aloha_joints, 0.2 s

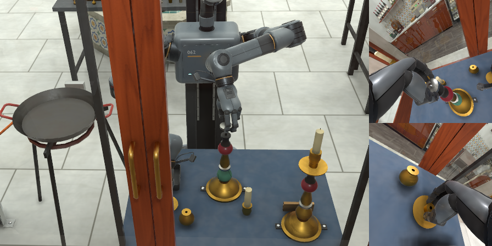R joints 73 46 -73 66 -127 62 -115, 715 -165 26, 0 0 -100, 94 -35 0, 23, tips 16 27 123, 25 65 124, 6 67 124, -14 43 57. L joints 118 52 -93 98 84 -82 90, 633 53 324, 0 -1 -100, -94 -35 0, 37, tips 16 -19 123, 26 -72 125, 6 -73 124, -14 -42 56. Torso joints 520. Base. Camera 1890 -47 1314, -79 -3 -61, -1 100 -3
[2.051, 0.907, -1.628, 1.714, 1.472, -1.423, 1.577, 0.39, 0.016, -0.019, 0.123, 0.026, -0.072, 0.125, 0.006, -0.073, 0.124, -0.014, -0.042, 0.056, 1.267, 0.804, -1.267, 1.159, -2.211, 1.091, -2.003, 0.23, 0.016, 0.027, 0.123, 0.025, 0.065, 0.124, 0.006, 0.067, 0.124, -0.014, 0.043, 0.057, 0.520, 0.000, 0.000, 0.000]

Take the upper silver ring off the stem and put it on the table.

[2.106, 0.905, -1.614, 1.654, 1.531, -1.459, 1.513, 0.23, 0.017, -0.032, 0.121, 0.026, -0.066, 0.124, 0.006, -0.066, 0.122, -0.013, -0.042, 0.057, 1.269, 0.808, -1.267, 1.162, -2.210, 1.094, -2.004, 0.27, 0.016, 0.025, 0.123, 0.025, 0.068, 0.124, 0.006, 0.068, 0.124, -0.013, 0.043, 0.057, 0.520, 0.000, 0.000, 0.000]
